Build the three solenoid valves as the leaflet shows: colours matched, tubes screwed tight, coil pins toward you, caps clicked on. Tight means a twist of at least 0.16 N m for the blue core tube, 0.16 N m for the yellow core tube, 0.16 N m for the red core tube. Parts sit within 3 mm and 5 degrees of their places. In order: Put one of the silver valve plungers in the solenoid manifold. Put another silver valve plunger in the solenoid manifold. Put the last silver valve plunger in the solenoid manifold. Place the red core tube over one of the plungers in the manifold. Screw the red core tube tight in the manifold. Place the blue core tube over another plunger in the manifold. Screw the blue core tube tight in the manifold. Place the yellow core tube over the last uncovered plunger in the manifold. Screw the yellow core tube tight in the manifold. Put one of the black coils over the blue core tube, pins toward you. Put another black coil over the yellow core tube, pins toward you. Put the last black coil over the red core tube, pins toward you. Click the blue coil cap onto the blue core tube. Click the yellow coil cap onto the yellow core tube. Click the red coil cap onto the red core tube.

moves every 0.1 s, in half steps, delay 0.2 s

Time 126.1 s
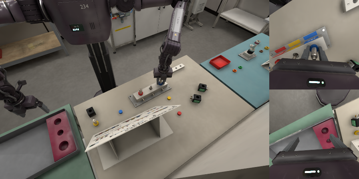C554 R370657324500600500598500518110e321558371 L543679389500600499595500470030e562571450

L500498502500606498500
L500498502500606498500
L500498502500606498500
L500498502500606498500
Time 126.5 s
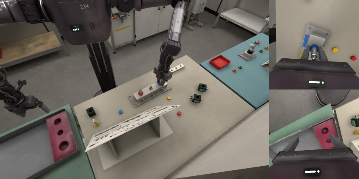C554 R370657324499600500598500518110e321558371 L543679389500600499552500415030e562571450

L500498502500606498500
L500498502500606498500
L500498502500606498500
L500498502500606498500
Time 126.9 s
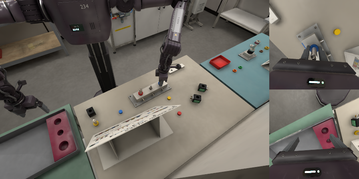C554 R370657324499600500598500518110e321558371 L543679389500600500474500404030e562571450

L500498502500606500500
L500498502500606500500
L500498502500606498500
L498498502500606498500
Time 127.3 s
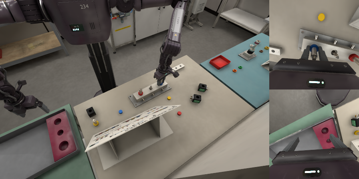C554 R370657324500600500598500518110e321558371 L543679389500600500407500462030e562571450

L498498502500606498500
L500498502500606498500
L500498502500604498500
L500498502500588498500
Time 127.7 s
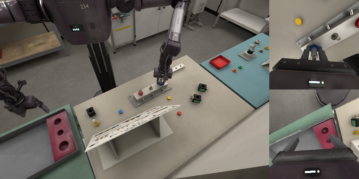C554 R370657324499600500598501518110e321558371 L543679389500600500405500532030e562571450

L500498502500572498500
L500498502500558500500
L500498502500546500500
L500498502500530500500
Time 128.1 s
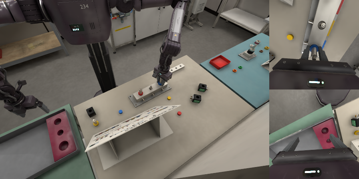C554 R370657324500600500598500518110e321558371 L543679389500600500442500581030e562572450

L498498502
hold
hold
L498498502498516500500
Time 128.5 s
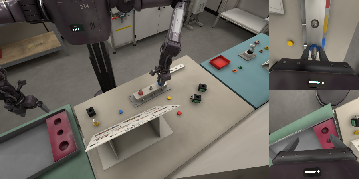C554 R370657324499600500598500518110e321558371 L543679389500600500455500589031e562572450

L498498502498530500500
L498498502500532500500
L498498502500530500500
L500498502500520500500
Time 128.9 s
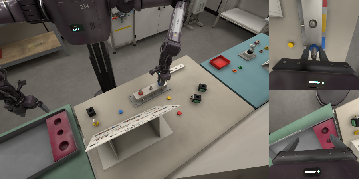C554 R370657324499600500598500518110e321558371 L543679389500600499470501595031e562571450

L500498502
hold
hold
L500498502500500498516
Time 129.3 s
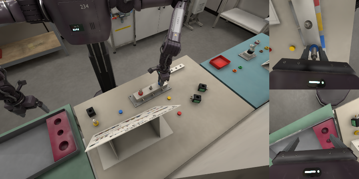C554 R370657324500600500598500518110e321558371 L543679389500600500478500598031e562571450

hold
hold
hold
hold
hold
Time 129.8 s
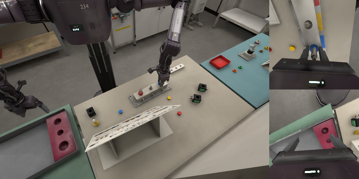C554 R370657324500600500598500518110e321558371 L543679389500600500478500598047e562572450

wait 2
L498480502
L498456502
L498434504
L498422504
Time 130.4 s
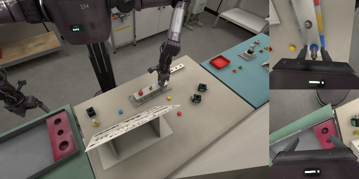C554 R370657324499600500598500518110e321558371 L543676389501600500478500598047e562569451

L500432502
L500452502
L500476502
hold
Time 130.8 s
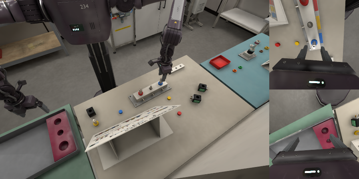C554 R370657325500600500598500518110e321558371 L543661389501600500478501598047e561561454

hold
hold
L483500492500490502500
L467500483500480502500
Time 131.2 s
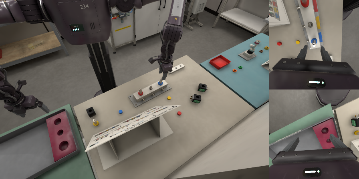C554 R370657324499600500598500518110e321558371 L543660389501600500478500598047e561561454

L462500478500478500500
L464502478500478500500
L466502481500478500500
L466502483500478500500
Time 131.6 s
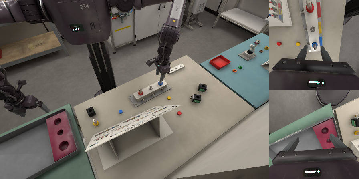C554 R370657324500600500598500518110e321558371 L537660385500600500465500594047e562570450

L466502483500478500500e501538464
L466502481500478500500e500524458
L464500476500478500500e500516454
L464502480500478500500e499508452
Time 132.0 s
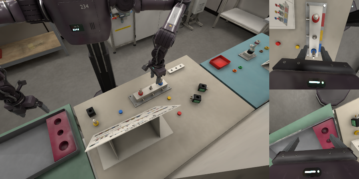C554 R370657324499600500598500518110e321558371 L529661380500600500449500586047e562578443

L466502481500478500500e498506456
L466500481500478500500e496504453
L466502481500478500500e495502451
L447502467500464500500e489506429
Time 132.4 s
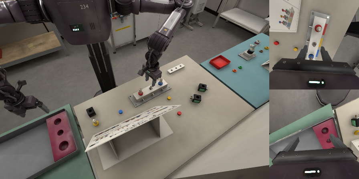C554 R370657324500600500598500518110e321558371 L520661375500600500434499575047e562579433

L415506448500444500500e476504391
L396506434500434500500e458494367
L392506431500432500500e443478364
L392506433500430500500e432468373
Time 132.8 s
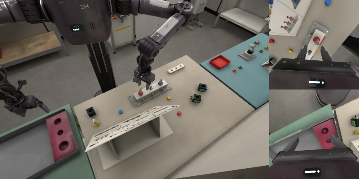C554 R370657325499600500598501518110e321558371 L507663366499600500414499550047e557579411

L394506436498430500500e415460379
L394504436498430500500e406458391
L396506436498430500500e400480408
L396506436500430500500e395494422
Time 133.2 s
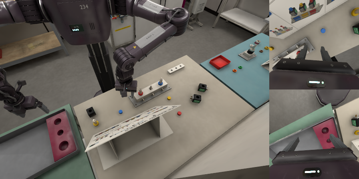C554 R370657324500600500598500518110e321558371 L483664350500600500400500499047e538571385

L394506434500430502500e388490433
L398508436498432502500e387496447
L403508438498436500500e390518457
L416512450500444500500e398526472
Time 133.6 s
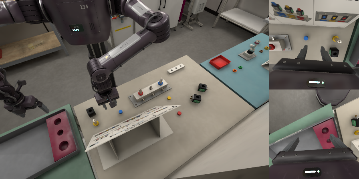C554 R370657324500600500598500518110e321558371 L456667333500600500418500443047e514569370

L435516464500456502500e415514482
L458514476498470502500e439508488
L481512488498484500500e462508496
L494508497
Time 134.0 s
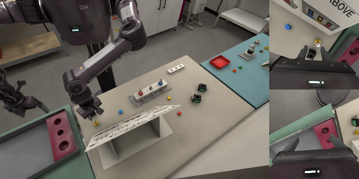C554 R369657324500600500598500518110e321558371 L442669324500600501441500419047e496572365

L500504500
hold
hold
hold
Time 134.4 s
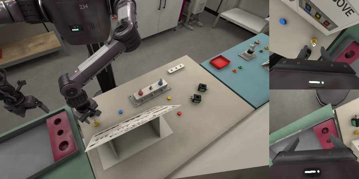C554 R370657324500600500598500518110e321558371 L440671323500600500445500417047e494573365

hold
hold
L506498505
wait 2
L502500502
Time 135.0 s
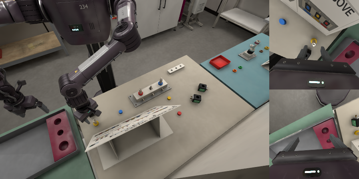C554 R370657324500600500598500518110e321558371 L440671323500600500445500417047e494573365

L504516504
L505534507
L504546504
L502554502
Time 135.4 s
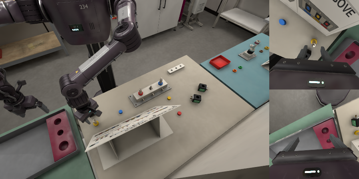C554 R370657324500600500598500518110e321558371 L441675323500600500444500417047e494575365

L502554504
L502548504
L502534502
L502520502
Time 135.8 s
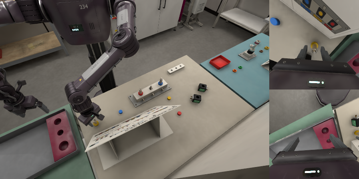C554 R370657324500600500598500518110e321558371 L441687323500600500444500417047e491582366

L502508502
L502502504
hold
hold
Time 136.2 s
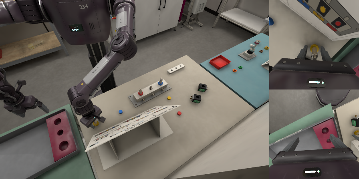C554 R370657324500600500598500518110e321558371 L441690323500600500444500417047e490584366

L502498502500498500460
L502498502500498500460
L502498504500500500460
hold
L502498502
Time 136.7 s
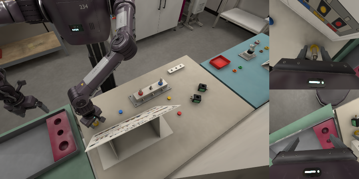C554 R370657324500600500598500518110e321558371 L441690323500600500445500416047e490584366

L502498502498500500460
hold
hold
hold
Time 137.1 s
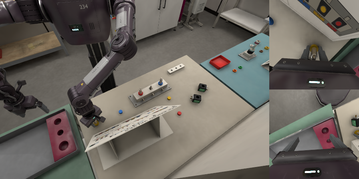C554 R370657324500600500598500518110e321558371 L441690323500600500445500416030e490584366

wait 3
L502478502
L504456504500498500500
L515434511500490500500
L528422521500478500500
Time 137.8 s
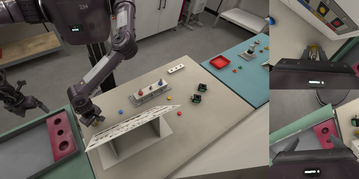C554 R370657324500600500598500518110e321558371 L441686323500600500446500416030e492582366

L549426535500458500500e566462504
L568438547502442500500e581458516
L585454558502428500500e594466527
L596470565500416500500e599470540
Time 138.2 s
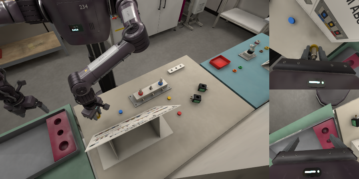C554 R370657324500600500598500518110e321558371 L451670330500600499473499404030e508573368

L604480572502408500500e602478550
L606482572502406500500e603494562
L605486574502408500500e599504574
L606486572500408500500e592490583
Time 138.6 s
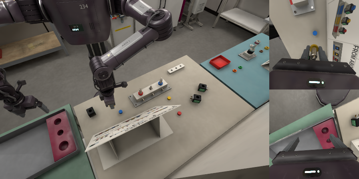C554 R370657324500600500598500518110e321558371 L476664346500600499548499412030e532568379

L606484570500408500500e584482592
L604484572502408500500e578490604
L604484572502408500500e568500613
L602484572500408500500
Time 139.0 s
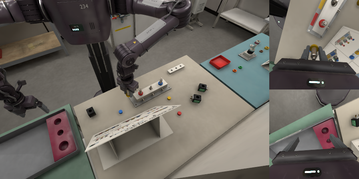C554 R370657324500600500598500518110e321558371 L496661360500600500590500457030e552566401

L600486570500410500500
L594490565500416500500
L573512551500434500500
L551532535502454500500
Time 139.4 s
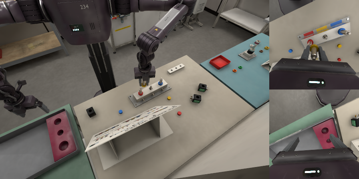C554 R370657324500600500598500518110e321558371 L518659375500600499597500524030e562569430

L528538519502474498500
L509532507
L502518502
L498506504498500500500
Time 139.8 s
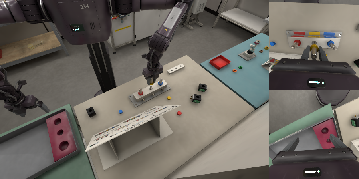C554 R370657324499600500598500518110e321558371 L526666380500600500589500546030e563571437

L498500504
hold
hold
hold
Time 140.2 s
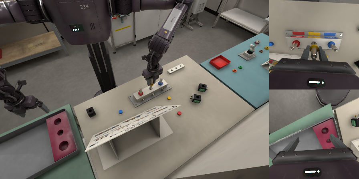C554 R370657325500600500598500518110e321558371 L526667380500600499589500546030e563572438

hold
hold
L498498502
L496500502
hold
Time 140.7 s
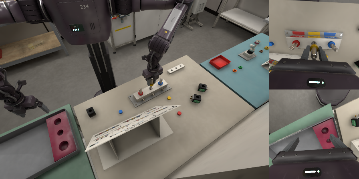C554 R370657324500600500598500518110e321558371 L526667380500600500589500546030e563572438

hold
hold
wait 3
L502500500
L504502498502500502500
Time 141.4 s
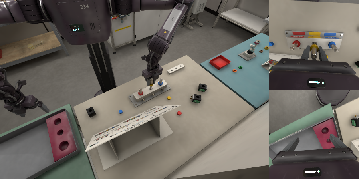C554 R370657324500600500598500518110e321558371 L525668379500600499589500546030e563572437

L502508500
L500516502500500500500
L500522502
L500526502
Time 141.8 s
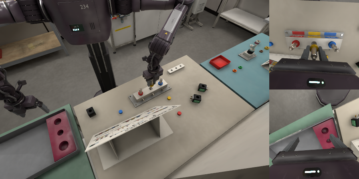C554 R370657324500600500598500518110e321558371 L526671379500600500589500545030e563572436

L500526502
L500524502
L498520502
L498514502
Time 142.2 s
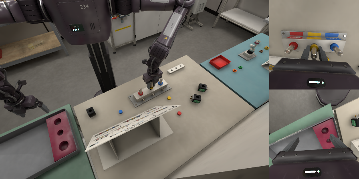C554 R370657324500600500598500518110e321558371 L526677379500600500589500545030e563573434

L500506502
hold
hold
hold
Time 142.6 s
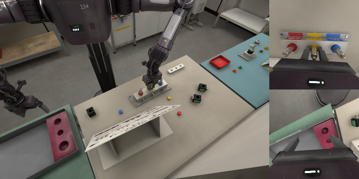C554 R370657324500600500598500518110e321558371 L526678379500600500589500545030e562574433

L500500502500524500500
L500500502500550500500
L500498502500570500500
L500498502500584500500
L500498502500594500500e501494492
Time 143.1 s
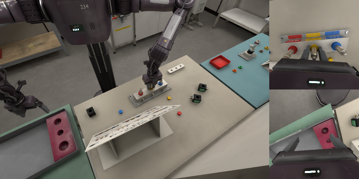C554 R370657324500600500598500518110e321558371 L526678379500600500598500521030e562574433

L500498502500602500500
L500498502500608500500
L500498502500608500500
L500498502500608500500e499494490
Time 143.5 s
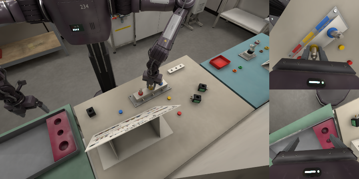C554 R370657324500600500598500518110e321558371 L526678379500600500586500449030e562573433

L500498502500608502500
L500498502500608502500
L500498502500608500500
L500498502500608500500
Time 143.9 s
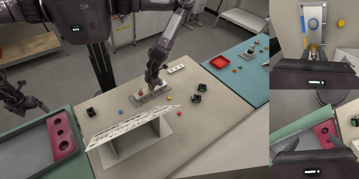C554 R370657324500600500598500518110e321558371 L526678379500600500520500402030e562572433

L500498502500608500500
L500498502500608500500
L500498502500608500500
L500498502500608500500
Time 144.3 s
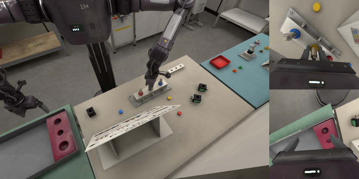C554 R370657324500600500598500518110e321558371 L526678379500600500441500419030e562573433

L498498502500608500500
L498498502500608500500e501494490
L498498502500606502500
L500498502500608500500
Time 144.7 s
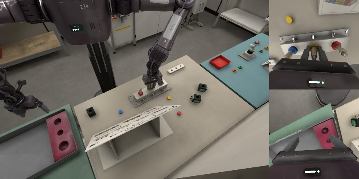C554 R370657324500600500598500518110e321558371 L526678379500600500401500489030e562572432

L500498502500608502500
L500498502500606502500
L500498504500608500500
L500498504500608500500
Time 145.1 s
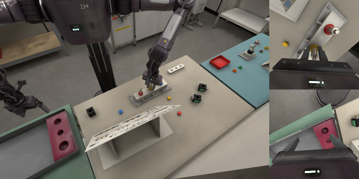C554 R370657324500600500598500518110e321558371 L526678379500600500425500566030e562572432

L500498504500600502500
L500498502500562500500
L500498502500522500500
hold
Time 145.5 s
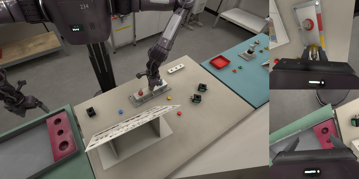C554 R370657324500600500598500518110e321558371 L526678379500600500491500600030e562572432

hold
L500500502500500500515
L500500502500500500508
hold
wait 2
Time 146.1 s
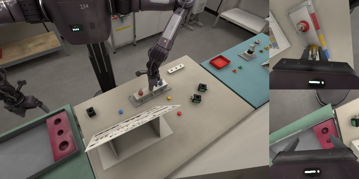C554 R370657324500600500598500518110e321558371 L526678379500600500495500600032e562572432

hold
L498498502500492500500
L500498502500454500500
L500498502500412500500
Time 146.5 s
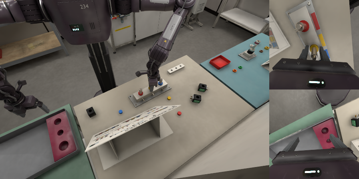C554 R370657324500600500598500518110e321558371 L526678379500600500492500600038e562572432

L500498502500394500500
L500498502500392500500e499500494
L500500502500392498500
L500498500500392498500
